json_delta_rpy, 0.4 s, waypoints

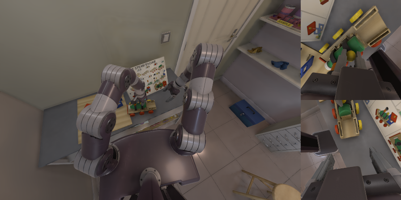R 427 -224 168, 2 49 -87, 100 -3 0, 94. L 431 -22 114, 0 1 -100, -80 -59 0, 24. Base. Camera 10 -15 837, 51 -10 -85, -19 -98 0

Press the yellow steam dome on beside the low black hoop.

{"right": {"position": {"x": -0.4, "y": 0.1, "z": 0.2}}, "left": {"position": {"x": -0.8, "y": 0.7, "z": -0.9}, "rotation": {"roll": 0.2, "pitch": 0.5, "yaw": 0.0}, "grip": 0.40}, "base": {"forward": -0.1, "left": -0.1, "turn_left": 0.0}}
